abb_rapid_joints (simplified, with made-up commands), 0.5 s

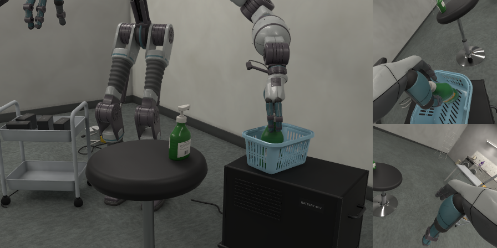R joints 81 26 -64 113 29 -98 67, 693 33 953, 0 0 -100, 100 0 0, 119, tips 21 -14 152, 30 130 154, 6 130 155. L joints -8 46 21 89 51 -39 -4, 421 719 605, -6 5 -100, -98 -20 5, 52, tips 21 -21 153, 29 -95 155, 6 -92 154. Torso joints 466. Camera 1914 881 1045, -91 -29 -29, -31 95 0
T_ROB_R: MoveAbsJ [81.4,25.6,-63.8,113.3,29.2,-98.0,67.4], v10, fine, tool0;
T_ROB_R: g_MoveTo 119.0;
T_ROB_R: Set_thumb [21.3,-13.5,151.9];
T_ROB_R: Set_index [30.0,129.6,153.6];
T_ROB_R: Set_middle [5.7,130.2,154.5];
T_ROB_L: MoveAbsJ [-7.6,46.3,21.0,89.3,51.5,-39.0,-4.4], v10, fine, tool0;
T_ROB_L: g_MoveTo 51.7;
T_ROB_L: Set_thumb [21.1,-21.3,153.0];
T_ROB_L: Set_index [29.2,-94.6,154.8];
T_ROB_L: Set_middle [5.6,-92.4,153.9];
Set_torso [465.7];

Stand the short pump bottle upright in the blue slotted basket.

T_ROB_R: MoveAbsJ [81.4,25.5,-63.8,113.2,29.2,-97.9,67.4], v10, fine, tool0;
T_ROB_L: MoveAbsJ [-5.4,47.9,25.1,98.9,43.5,-51.2,10.7], v300, fine, tool0;
T_ROB_L: g_MoveTo 86.5;
T_ROB_L: Set_thumb [20.9,-4.3,153.2];
T_ROB_L: Set_index [29.9,-111.6,154.9];
T_ROB_L: Set_middle [5.6,-111.0,154.3];
